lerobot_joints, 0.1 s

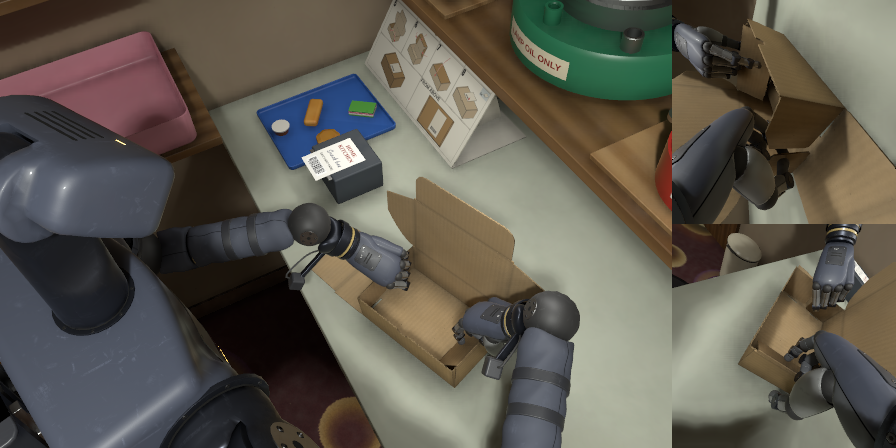R joints 32 31 -36 91 70 -84 -60, 485 -150 57, 1 -8 -100, -4 100 -8, 24, tips 15 28 125, 15 92 125, 6 43 72, -10 40 66, -21 39 60. L joints 13 25 -35 104 37 -50 -61, 509 75 30, 58 5 -81, -9 100 -1, 0, tips 15 -37 106, 19 -49 108, 7 -45 62, -10 -43 56, -22 -41 51. Torso joints 755. Base. Camera 42 -448 1064, 35 52 -78, 76 -65 -10
{"right_j1.pos": 31.6, "right_j2.pos": 30.9, "right_j3.pos": -35.8, "right_j4.pos": 90.8, "right_j5.pos": 70.3, "right_j6.pos": -84.3, "right_j7.pos": -60.2, "right_grip.pos": 25, "right_thumb_x.pos": 15.3, "right_thumb_y.pos": 28.5, "right_thumb_z.pos": 124.6, "right_index_x.pos": 15.0, "right_index_y.pos": 91.8, "right_index_z.pos": 125.2, "right_middle_x.pos": 6.2, "right_middle_y.pos": 43.2, "right_middle_z.pos": 72.5, "right_ring_x.pos": -9.8, "right_ring_y.pos": 40.1, "right_ring_z.pos": 65.9, "right_little_x.pos": -21.3, "right_little_y.pos": 39.1, "right_little_z.pos": 59.5, "left_j1.pos": 12.7, "left_j2.pos": 25.3, "left_j3.pos": -35.5, "left_j4.pos": 104.4, "left_j5.pos": 37.0, "left_j6.pos": -49.9, "left_j7.pos": -60.8, "left_grip.pos": 0, "left_thumb_x.pos": 15.4, "left_thumb_y.pos": -36.9, "left_thumb_z.pos": 106.5, "left_index_x.pos": 19.4, "left_index_y.pos": -49.4, "left_index_z.pos": 108.1, "left_middle_x.pos": 6.6, "left_middle_y.pos": -45.2, "left_middle_z.pos": 62.0, "left_ring_x.pos": -10.3, "left_ring_y.pos": -43.3, "left_ring_z.pos": 56.1, "left_little_x.pos": -22.4, "left_little_y.pos": -41.4, "left_little_z.pos": 50.7, "t1.pos": 755.2, "forward.pos": 0.0, "left.pos": 0.0, "turn_left.pos": 0.0}

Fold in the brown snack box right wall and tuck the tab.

{"right_j1.pos": 31.3, "right_j2.pos": 30.6, "right_j3.pos": -35.2, "right_j4.pos": 89.5, "right_j5.pos": 71.3, "right_j6.pos": -83.7, "right_j7.pos": -61.1, "right_grip.pos": 22, "right_thumb_x.pos": 15.3, "right_thumb_y.pos": 32.5, "right_thumb_z.pos": 124.7, "right_index_x.pos": 14.3, "right_index_y.pos": 91.6, "right_index_z.pos": 125.4, "right_middle_x.pos": 6.1, "right_middle_y.pos": 43.2, "right_middle_z.pos": 74.4, "right_ring_x.pos": -9.9, "right_ring_y.pos": 40.0, "right_ring_z.pos": 65.7, "right_little_x.pos": -21.0, "right_little_y.pos": 39.2, "right_little_z.pos": 59.2, "left_j1.pos": 12.5, "left_j2.pos": 25.2, "left_j3.pos": -35.8, "left_j4.pos": 103.3, "left_j5.pos": 37.1, "left_j6.pos": -49.6, "left_j7.pos": -61.2, "left_grip.pos": 0, "left_thumb_x.pos": 19.6, "left_thumb_y.pos": -55.7, "left_thumb_z.pos": 95.4, "left_index_x.pos": 23.3, "left_index_y.pos": -33.2, "left_index_z.pos": 95.0, "left_middle_x.pos": 6.6, "left_middle_y.pos": -44.6, "left_middle_z.pos": 63.5, "left_ring_x.pos": -10.4, "left_ring_y.pos": -43.5, "left_ring_z.pos": 56.2, "left_little_x.pos": -21.9, "left_little_y.pos": -41.4, "left_little_z.pos": 51.2, "t1.pos": 754.4, "forward.pos": 0.0, "left.pos": 0.0, "turn_left.pos": 0.0}
